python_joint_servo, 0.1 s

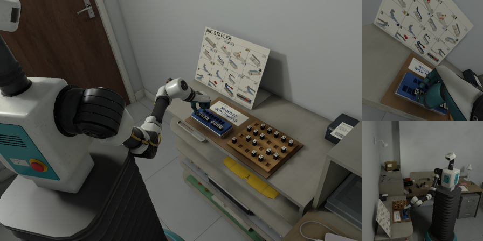R joints 24 -6 68 -32 -66 49, 568 -250 80, 0 0 -100, 75 -66 0, 8, tips 15 29 125, 16 61 126, 7 44 65, -10 41 58, -22 41 53. Torso joints 442. Base. Camera -412 -565 965, 68 30 -67, 26 -95 -15
arm.servo_j([0.424, -0.097, 1.186, -0.562, -1.150, 0.851])
arm.gripper.move(0.008)
arm.move_thumb(0.015, 0.029, 0.125)
arm.move_index(0.016, 0.061, 0.126)
arm.move_middle(0.007, 0.044, 0.065)
arm.move_ring(-0.010, 0.041, 0.058)
arm.move_little(-0.022, 0.041, 0.053)
torso.move(0.442)
base.move(0.000, 0.000, 0.000)

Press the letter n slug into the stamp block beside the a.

arm.servo_j([0.367, -0.010, 1.312, -0.445, -1.189, 0.769])
arm.gripper.move(0.020)
arm.move_thumb(0.015, 0.023, 0.125)
arm.move_index(0.015, 0.070, 0.126)
arm.move_middle(0.007, 0.044, 0.067)
arm.move_ring(-0.010, 0.040, 0.064)
arm.move_little(-0.022, 0.040, 0.057)
